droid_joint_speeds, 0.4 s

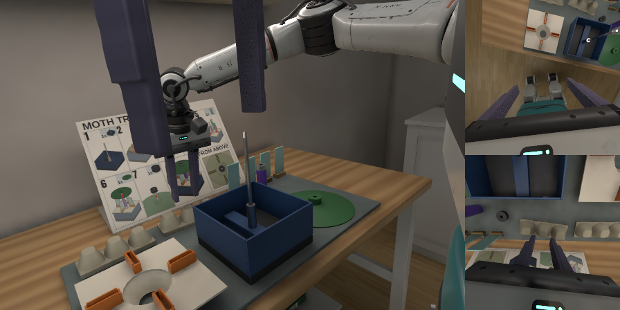R joints 103 35 -119 70 -81 69 -119, 609 -296 85, 15 -8 -99, 47 88 0, 39. L joints 124 8 -82 96 -55 97 -86, 303 -35 328, 0 0 -100, 0 -100 0, 128. Torso joints 338. Camera 169 149 364, 52 -80 -30, -85 -52 -10

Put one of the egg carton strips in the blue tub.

[0.00, 0.00, 0.00, 0.00, 0.00, 0.00, -0.01, 0.70, 0.00, 0.00, 0.00, 0.00, 0.00, 0.00, 0.00, 0.00, 0.000]
